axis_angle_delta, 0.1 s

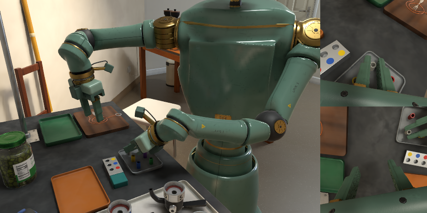R 433 -370 131, -15 5 -99, 35 94 0, 53. L 426 -251 32, -15 -79 -59, -98 19 0, 13. Camera 1059 94 473, -86 -33 -39, -35 94 0

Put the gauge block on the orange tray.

left position: 0.0 0.0 0.0; gripper: 0.0
